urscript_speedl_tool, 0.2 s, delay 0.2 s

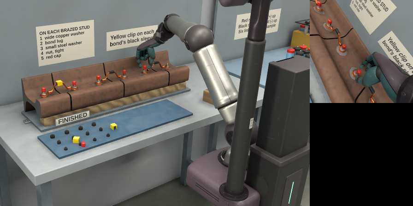R -18 611 1749, 0 100 0, -93 -1 38, 16, tips 15 25 125, 16 68 126, 6 44 74, -10 40 66, -21 39 59. Base. Camera 1539, 2 41 91, 100 -4 0

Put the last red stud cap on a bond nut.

speedl(in_tool([0.082, 0.000, -0.094, 0.00, 0.00, -0.19]), a=5)
rq_move(213)
set_thumb([0.000, 0.000, 0.000])
set_index([0.000, 0.000, 0.000])
set_middle([0.000, 0.000, 0.000])
set_ring([0.000, 0.000, 0.000])
set_little([0.000, 0.000, 0.000])
set_base([0.000, 0.000, 0.00])
